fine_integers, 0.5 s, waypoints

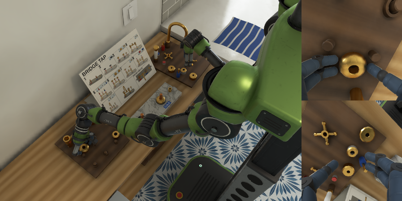R 493 -310 117, 0 0 -100, -69 72 0, 52, tips 0 -35 145, 12 34 147, -12 34 147. L 600 413 15, -1 10 -100, -21 97 10, 50, tips 0 35 132, 12 -32 131, -12 -32 131. Base. Camera -10 644 1262, 35 -44 -83, -78 -62 0
49271,-30981,11690,-11710,29126,35,5158,0,-3498,14547,1152,3370,14659,-1151,3371,14660,59999,41317,1502,3280,-31192,-1547,4956,0,3504,13199,1152,-3152,13102,-1151,-3171,13118,0,0,0

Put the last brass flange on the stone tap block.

49401,-30907,11684,-11712,29129,32,5162,0,-3524,14550,1151,3397,14698,-1151,3397,14698,59874,41424,896,3294,-31137,-1646,4062,0,3004,12999,1151,-2772,13115,-1152,-2877,13120,12,10,2
